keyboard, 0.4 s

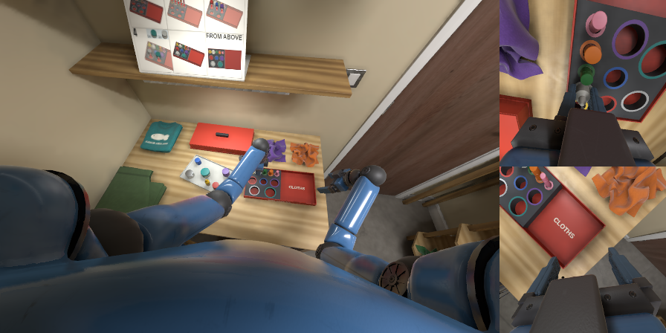R 368 728 335, -31 91 29, 68 0 73, 94. L 48 817 450, 0 100 0, -14 0 -99, 27. Base. Camera 856, 0 86 51, 100 0 0

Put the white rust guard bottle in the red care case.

L> f2 s1 z15
